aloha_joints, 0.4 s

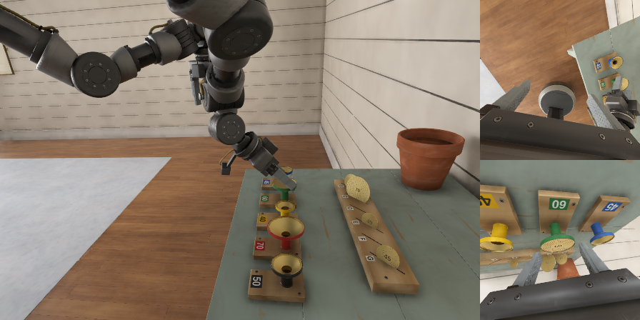R joints 69 -2 -124 56 -60 -43 12, 637 -158 895, 57 -39 -72, 57 82 1, 72. L joints 45 -12 -7 68 -7 -114 20, 640 107 1065, 0 0 -100, 0 -100 0, 110. Torso joints 931. Camera 65 -552 1231, 67 64 -38, 67 -74 -6
[0.788, -0.203, -0.128, 1.180, -0.125, -1.990, 0.348, 1.00, 1.209, -0.040, -2.158, 0.970, -1.042, -0.756, 0.206, 0.65, 0.931]

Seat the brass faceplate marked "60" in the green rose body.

[0.787, -0.203, -0.128, 1.182, -0.125, -1.990, 0.349, 1.00, 1.263, -0.015, -2.104, 1.087, -1.160, -0.786, 0.289, 0.86, 0.931]
